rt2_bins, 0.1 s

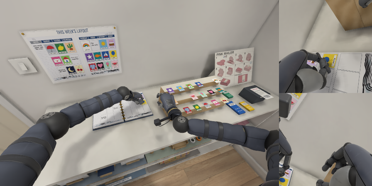R 579 -200 125, 73 11 -67, 68 1 74, 10, tips 15 29 124, 15 64 125, 6 44 74, -10 40 66, -21 39 59. L 641 -78 27, 3 -2 -100, -75 67 -4, 0, tips 33 -77 95, 25 -89 126, 6 -41 64, -10 -37 59, -22 -38 54. Base. Head -9 42. Camera 133 -13 605, 73 -11 -67, -15 -99 0

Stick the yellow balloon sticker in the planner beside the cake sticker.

0 121 112 136 127 129 128 230 128 128 128 128 128 128 128 128 128 128 128 128 128 128 128 127 130 122 128 128 128 255 128 128 128 128 127 128 128 128 128 128 128 128 128 128 128 128 128 128 128 128
